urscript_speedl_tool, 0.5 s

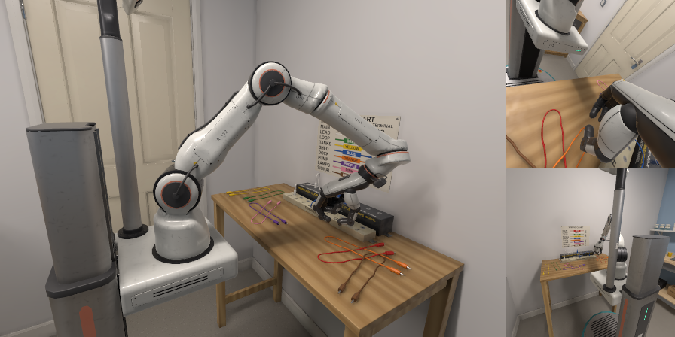R 282 380 765, 1 100 7, -87 -2 49, 7, tips 24 46 155, 25 87 157, 9 62 105, -14 57 94, -31 56 85. Base. Camera 472, 0 24 97, 100 -1 0

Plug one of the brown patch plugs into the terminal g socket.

speedl(in_tool([0.222, -0.102, 0.039, 0.12, 0.97, -0.28]), a=5)
rq_move(242)
set_thumb([0.000, 0.000, 0.000])
set_index([0.000, 0.000, 0.000])
set_middle([0.000, 0.000, 0.000])
set_ring([0.000, 0.000, 0.000])
set_little([0.000, 0.000, 0.000])
set_base([0.000, 0.000, 0.000])
